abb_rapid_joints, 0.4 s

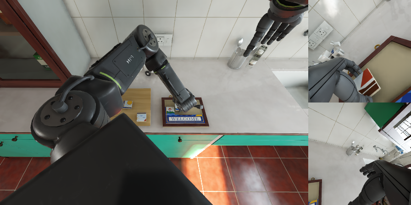R joints 137 -1 -116 79 106 -67 76, 529 93 467, 0 0 -100, 100 0 0, 81, tips 13 -10 103, 18 89 104, 3 90 105, -11 90 102, -24 88 86. L joints 89 33 -137 103 42 -71 141, 493 239 44, 1 1 -100, -69 -72 -1, 52, tips 12 -6 104, 20 -71 105, 5 -71 105, -8 -35 51, -18 -33 46. Torso joints 811. Base. Head 46 55. Camera 105 53 657, 40 41 -82, 72 -70 0
T_ROB_R: MoveAbsJ [136.9,-1.4,-115.6,79.4,105.5,-67.1,75.5], vmax, fine, tool0;
T_ROB_R: g_MoveTo 80.6;
T_ROB_R: Set_thumb [12.5,-10.3,103.3];
T_ROB_R: Set_index [17.8,89.0,104.3];
T_ROB_R: Set_middle [3.3,89.6,105.3];
T_ROB_R: Set_ring [-10.6,89.9,102.2];
T_ROB_R: Set_little [-23.7,87.8,85.8];
T_ROB_L: MoveAbsJ [89.0,33.3,-136.6,102.9,41.9,-70.7,141.1], vmax, fine, tool0;
T_ROB_L: g_MoveTo 52.1;
T_ROB_L: Set_thumb [12.3,-6.1,104.5];
T_ROB_L: Set_index [20.1,-70.6,105.2];
T_ROB_L: Set_middle [5.5,-71.0,105.5];
T_ROB_L: Set_ring [-8.0,-34.5,51.4];
T_ROB_L: Set_little [-18.0,-33.3,46.3];
Set_torso [811.2];
Set_base [0.0,0.0,0.0];
Set_head [45.9,55.0];

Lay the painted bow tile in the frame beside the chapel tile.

T_ROB_R: MoveAbsJ [136.9,-1.4,-115.7,79.7,105.4,-66.9,75.7], vmax, fine, tool0;
T_ROB_L: MoveAbsJ [84.6,34.5,-133.5,100.6,39.4,-70.8,139.5], vmax, fine, tool0;
T_ROB_L: g_MoveTo 37.5;
T_ROB_L: Set_thumb [12.5,-10.7,104.5];
T_ROB_L: Set_index [19.9,-67.9,105.1];
T_ROB_L: Set_middle [5.4,-69.0,105.3];
T_ROB_L: Set_ring [-8.0,-34.6,51.4];
T_ROB_L: Set_little [-17.7,-33.2,46.8];
Set_torso [812.5];
Set_base [0.1,0.0,0.0];
